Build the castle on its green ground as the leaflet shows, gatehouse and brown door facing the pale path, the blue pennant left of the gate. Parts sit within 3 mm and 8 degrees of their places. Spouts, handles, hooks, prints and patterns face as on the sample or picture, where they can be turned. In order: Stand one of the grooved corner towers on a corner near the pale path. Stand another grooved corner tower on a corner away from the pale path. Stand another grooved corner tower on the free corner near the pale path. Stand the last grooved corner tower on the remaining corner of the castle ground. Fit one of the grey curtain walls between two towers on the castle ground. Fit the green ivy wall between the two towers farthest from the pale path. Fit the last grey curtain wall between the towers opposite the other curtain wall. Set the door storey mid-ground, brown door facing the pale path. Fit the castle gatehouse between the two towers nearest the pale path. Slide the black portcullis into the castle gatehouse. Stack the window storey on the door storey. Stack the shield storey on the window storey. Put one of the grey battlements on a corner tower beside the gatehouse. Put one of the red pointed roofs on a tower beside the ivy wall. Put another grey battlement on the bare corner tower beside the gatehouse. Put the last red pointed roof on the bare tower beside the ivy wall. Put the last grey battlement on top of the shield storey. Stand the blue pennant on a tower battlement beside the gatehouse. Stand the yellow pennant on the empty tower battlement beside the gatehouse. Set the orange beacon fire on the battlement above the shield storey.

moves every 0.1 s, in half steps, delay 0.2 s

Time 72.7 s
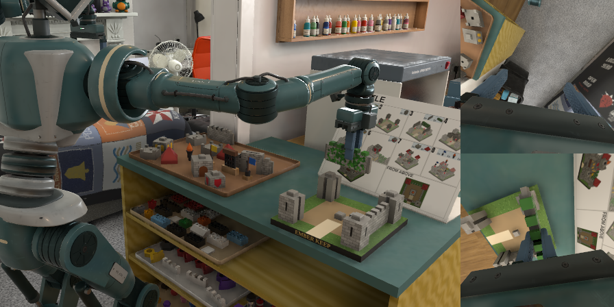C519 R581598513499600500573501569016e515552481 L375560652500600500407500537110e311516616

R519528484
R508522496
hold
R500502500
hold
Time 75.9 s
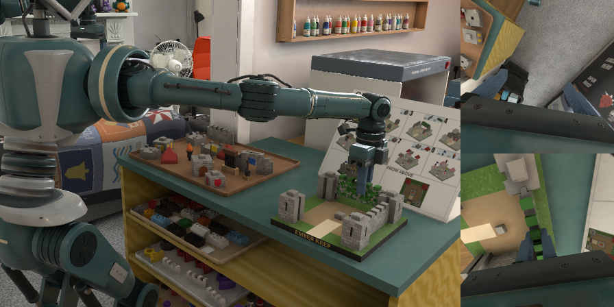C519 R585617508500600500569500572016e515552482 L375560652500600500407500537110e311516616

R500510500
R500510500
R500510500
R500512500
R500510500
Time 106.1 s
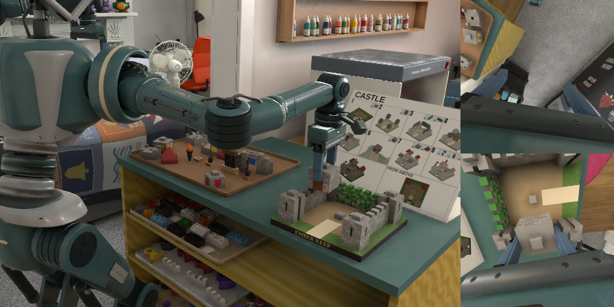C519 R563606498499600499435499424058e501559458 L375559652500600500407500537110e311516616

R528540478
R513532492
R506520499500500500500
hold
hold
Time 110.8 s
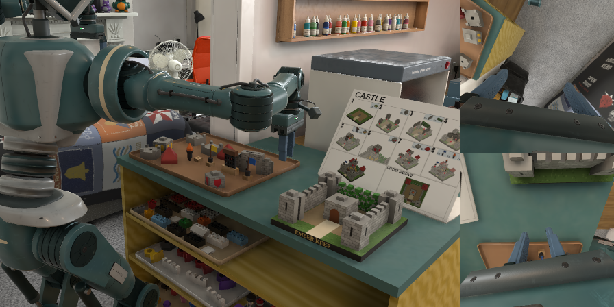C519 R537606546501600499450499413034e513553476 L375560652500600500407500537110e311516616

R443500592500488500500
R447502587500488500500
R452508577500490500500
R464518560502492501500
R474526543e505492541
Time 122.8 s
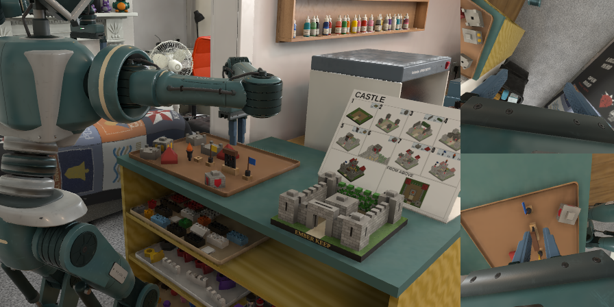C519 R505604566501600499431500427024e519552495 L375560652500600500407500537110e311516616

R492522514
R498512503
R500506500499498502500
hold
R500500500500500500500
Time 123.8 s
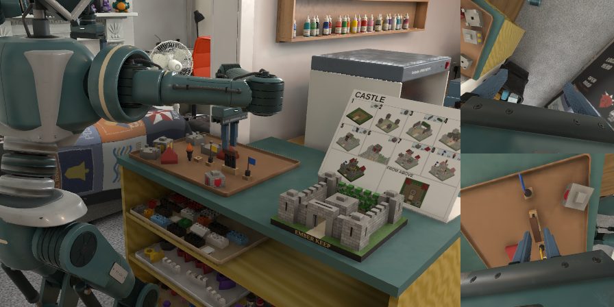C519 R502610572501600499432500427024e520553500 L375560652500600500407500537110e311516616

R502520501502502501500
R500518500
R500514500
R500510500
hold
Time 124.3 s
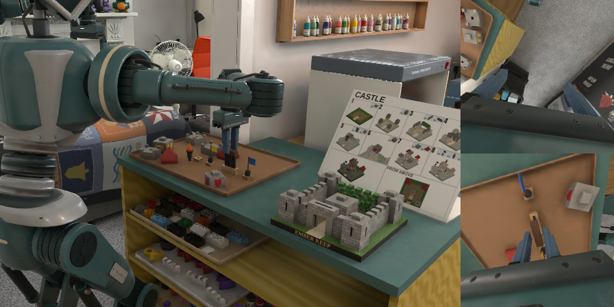C519 R502614572500600499431500428024e519554500 L375560652500600500407500537110e311516616

R500500500
R500498500501500498484
hold
R500500500500500500500
hold
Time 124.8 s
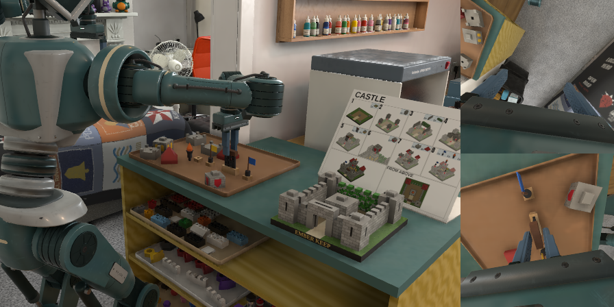C519 R502615572501600500431500428015e519554500 L375560652500600500407500537110e311516616

hold
R500494500
R500484500
R500472500
R500464500
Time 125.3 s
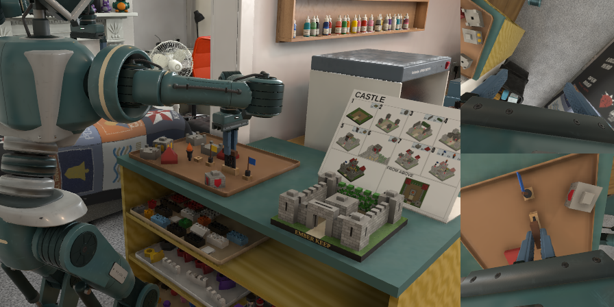C519 R502614572501600500431500428013e519554500 L375560652500600500407500537110e311516616

R502452497
R505436494
R513430475
R525434451
R540448428
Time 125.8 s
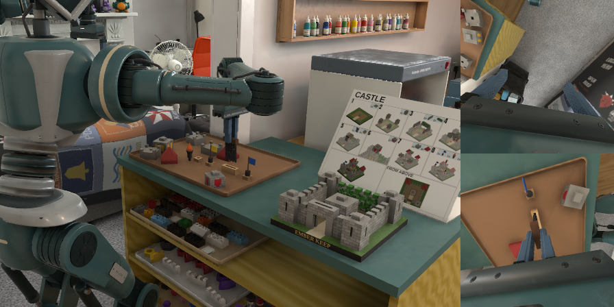C519 R503601571501600500431500428013e519551497 L375560652500600500407500537110e311516616

R549464415497500500500
R554476408
R553486405499500502500
R555492404e460506415
R555496404e457510422
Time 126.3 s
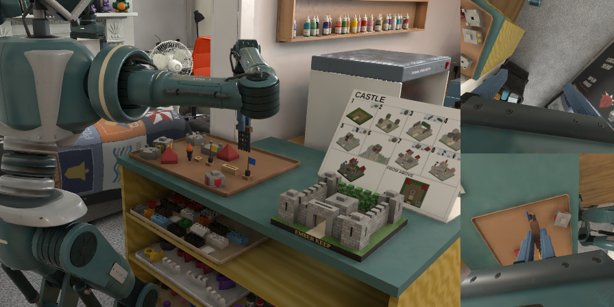C519 R514590550500600499431499428013e512550475 L375560652500600500407500537110e311516616

R553496405497498500500e457508432
R555496404e454502440
R555496404499500502500e454488445 Le500498500
R555496404e453466452
R553496405e454456457
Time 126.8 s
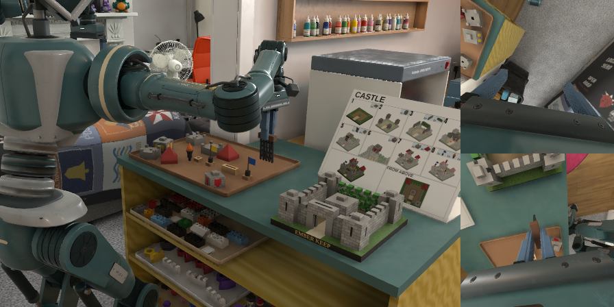C519 R528589525498600498431498427013e500550457 L375560652500600500407500537110e311516616

R555494404497500500500e462466468
R556494402e470484476
R556496405e478498482
R555498406
R549502415
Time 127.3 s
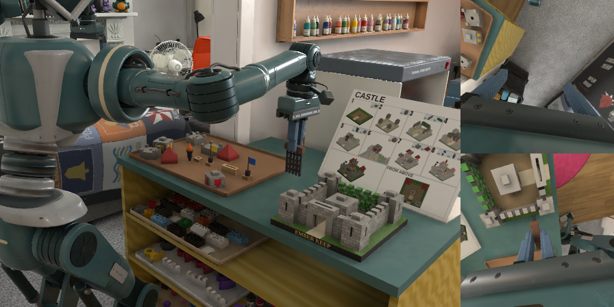C519 R543587499497600498431496428013e491544448 L375560652500600500407500537110e311516616

R540512428497498500500
R529524447
R521526468
R511522485
R502514497
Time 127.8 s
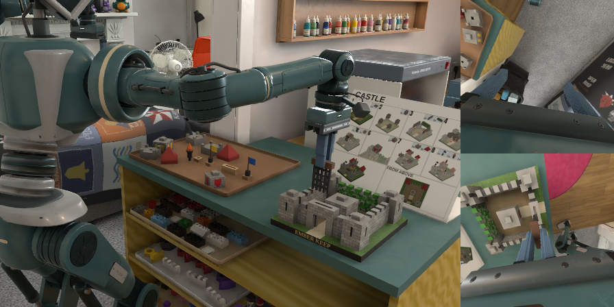C519 R553590480496600497432495427013e489543447 L375560652500600500407500537110e311516616

hold
hold
hold
R502502501500502500500
R502506501
R502510501498502499500
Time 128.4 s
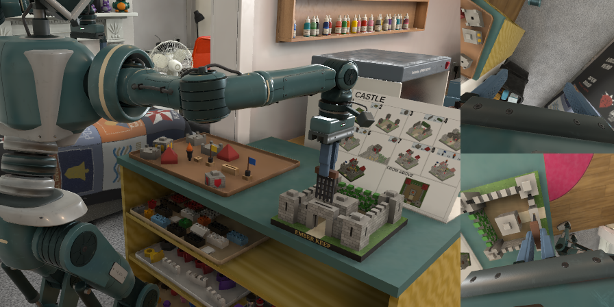C519 R554593479496600497431495428013e489543447 L375560652500600500407500537110e311516616

R500510500
R500510500
R500510500
R500512500e498508499
R500512500e498508499
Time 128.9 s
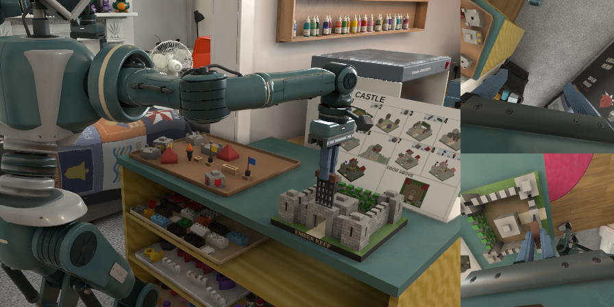C519 R554596479497600496431495428013e489544447 L375560652500600500407500537110e311516616

R500510500e498506499
R500510500
R500512500
R500512500
R500510500
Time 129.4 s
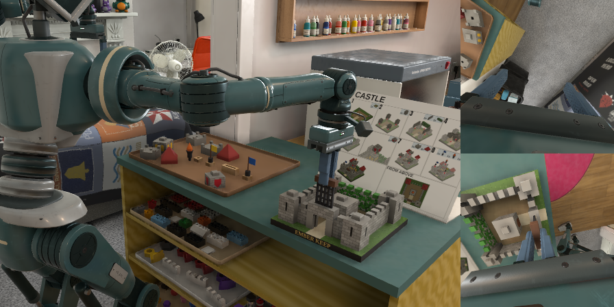C519 R554599479497600496431495428013e489545447 L375560652500600500407500537110e311516616

R500510500
R500512500
R500512500
R500510500
R500510500
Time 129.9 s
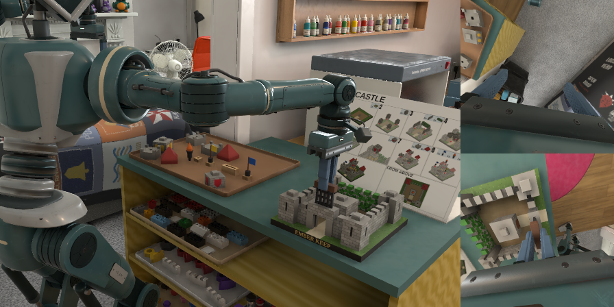C519 R554602479497600496431495428013e489545447 L375560652500600500407500537110e311516616

R500512500
R500512500
R500510500
R500510500
R500512500
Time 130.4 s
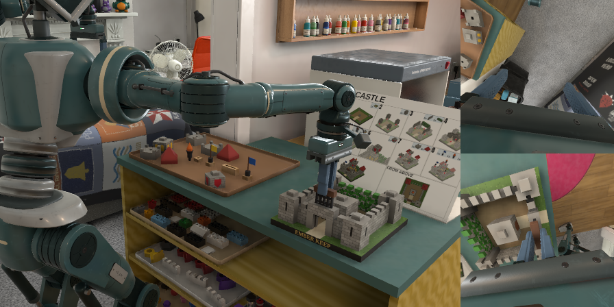C519 R554605479497600496431495428013e489546447 L375560652500600500407500537110e311516616

R500512500
R500510500
R500510500
R500512500
R500512500
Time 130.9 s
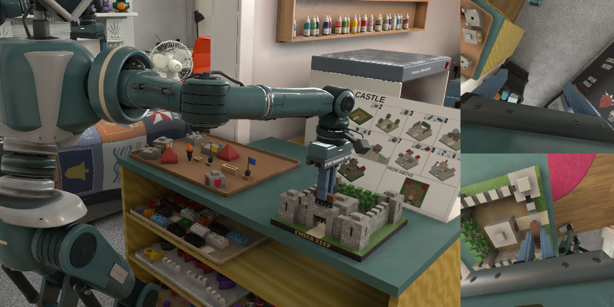C519 R554608479497600496431495428013e489546447 L375560652500600500407500537110e311516616

R500510500
R500510500e498508499
R500512500e498508499
R500510500e498504499
R500506500e500500500
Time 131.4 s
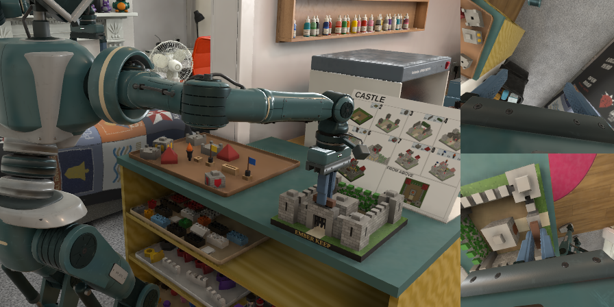C519 R554611479497600496431495428013e489547447 L375560652500600500407500537110e311517616

Re498500499
hold
R500500500
L500500500
hold
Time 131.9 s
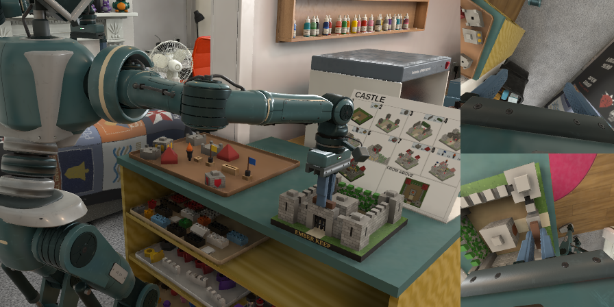C519 R554611479497600496431495428013e489547447 L375560652500600500407500537110e311516616

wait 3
R500500500500500500510
R500500500500500500509
hold
hold
R500496500
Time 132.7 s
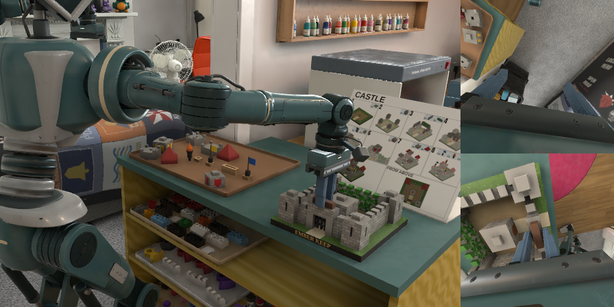C519 R554611479497600496431495428022e490547447 L375559652500600500407500537110e311516616

R500486500
R494470508500498500500
R486454519500494500500
R470452538500488500540
R452458559500478500500
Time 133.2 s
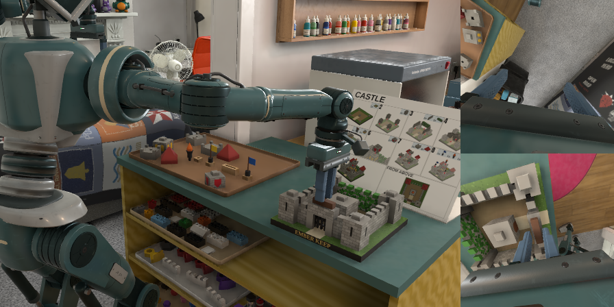C519 R553605481497600496432495427022e489546447 L375559652500600500407500537110e311516616

R439472574500470500500e494502495
R435486584502466501500
R434498585502466501500
R432504587502466501500
R432506587502464501500e523506516
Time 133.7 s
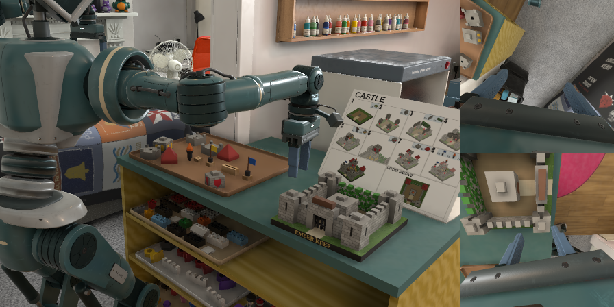C519 R538599500498600496453495412062e488545447 L375559652500600500407500537110e311516616

R434508585502464501500e531512525
R433508587502466501500
R434508585503468500500
R434508585503466500500
R434508585500464500500
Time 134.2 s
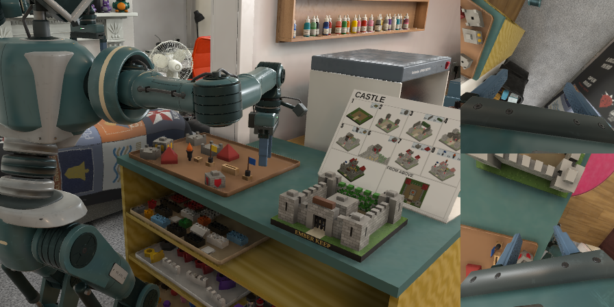C519 R520601523500600497483497401062e497546454 L375560652500600500407500537110e311516616

R434508585500466500500
R432508587502466501500
R432508584502466501500
R434508585502466501500
R434508585502466501500
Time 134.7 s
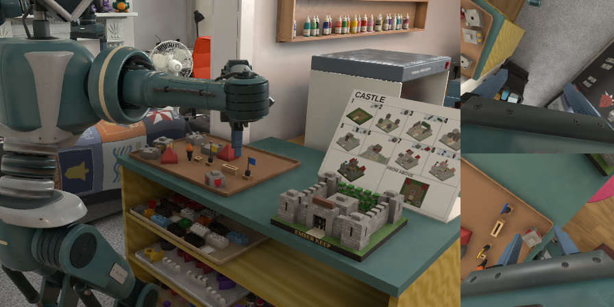C519 R502603546501600497516497401062e511549473 L375559652500600500407500537110e311516616

R433508587502466501500
R434508585502466501500
R434508585502466501500e514518624
R434506585502466501500e505510620
R434506585502466501500
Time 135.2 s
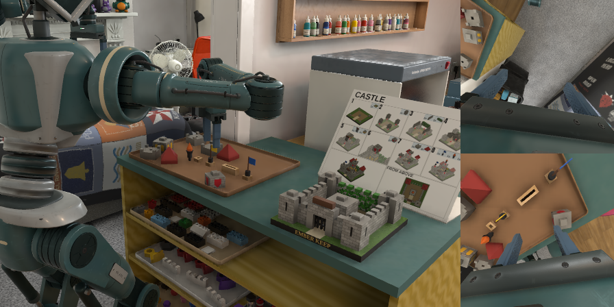C519 R485605569501600498546498411062e520556504 L375560652500600500407500537110e311516616

R433508587502464501500
R434508585500464500500
R432508587502466501500
R432508587502466501500
R432508584502466501500
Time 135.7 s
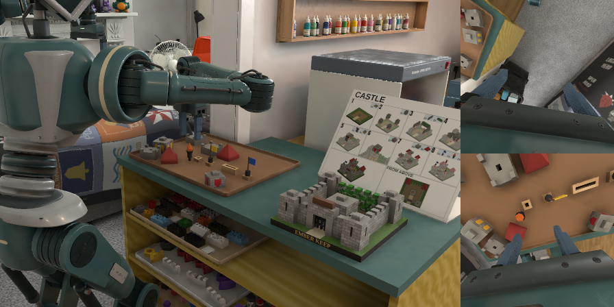C519 R467607592501600498571498430062e515559536 L375560652500600500407500537110e311516616

R432506587502466501500e448496593
R436508582502468501500e446494582
R441512576503470500500e443502572
R450518565503474500500
R463528548502482501500
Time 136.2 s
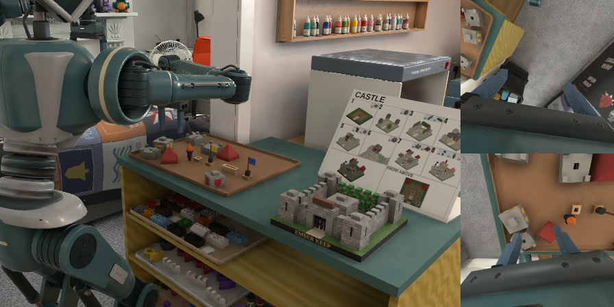C519 R450610614501600499589499455062e500560560 L375559652500600500407500537110e311516616

R479530529502490501500
R489526515
R496514505
R500506500500500500500
R501502498
